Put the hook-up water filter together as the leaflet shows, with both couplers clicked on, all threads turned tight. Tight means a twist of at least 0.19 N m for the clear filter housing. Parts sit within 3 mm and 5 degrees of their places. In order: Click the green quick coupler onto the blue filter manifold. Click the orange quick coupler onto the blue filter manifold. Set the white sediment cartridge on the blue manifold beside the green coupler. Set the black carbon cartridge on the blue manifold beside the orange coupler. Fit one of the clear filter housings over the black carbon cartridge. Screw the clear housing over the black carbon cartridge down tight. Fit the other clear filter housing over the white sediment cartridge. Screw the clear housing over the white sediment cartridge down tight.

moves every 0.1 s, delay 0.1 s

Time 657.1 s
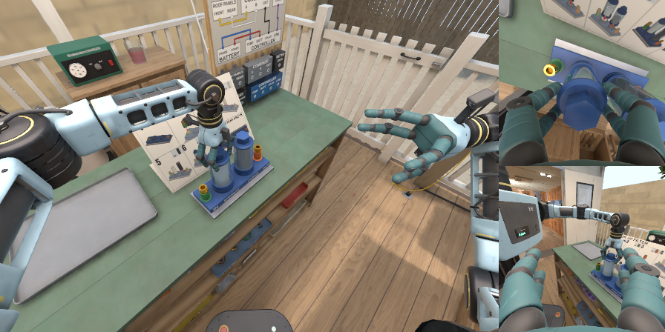C550 R562561316401507488488494599112t519434631i519566631m481566631r481434631e604596257 L475609351501600499562500578055t519535631i519464631m481464631r481536631e419550298

L499499497501577499500
L499499497501577499500
L499500497501577499500
L499500497501576499500
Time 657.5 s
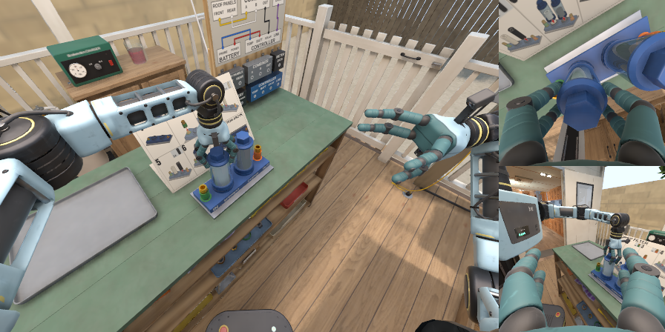C550 R562561316401507488488494599112t519434631i519566631m481566631r481434631e604596257 L475609351501600499598499517055t519535631i519465631m481464631r481536631e419550298

L499500497501576499500
L499500497501576499500
L498500497500576499500
L498500497500577500500
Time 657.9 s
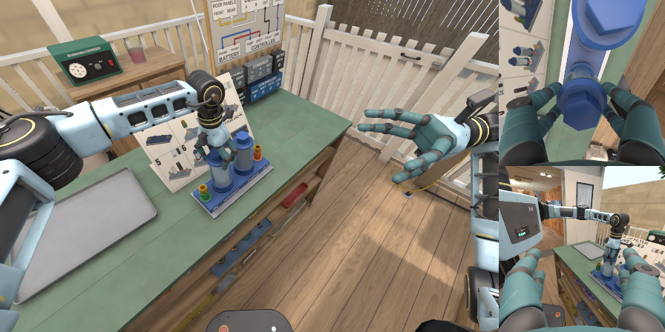C550 R562561316401507488488494599112t519434631i519566631m481566631r481434631e604596257 L475609351501600500573500432055t519535631i519464631m481464631r481536631e419551298

L498500498500577500500
L498500498500577500500e502498501
L498500498500576499500
L498500498500572499500
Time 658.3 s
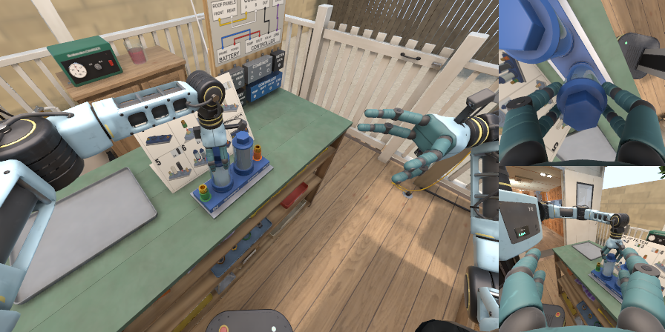C550 R562561316401507488488494599112t519434631i519566631m481566631r481434631e604596257 L475609351500600500499500400055t519535631i519464631m481464631r481536631e419551298

L498500498500553499500
L498499498500531500500
hold
hold
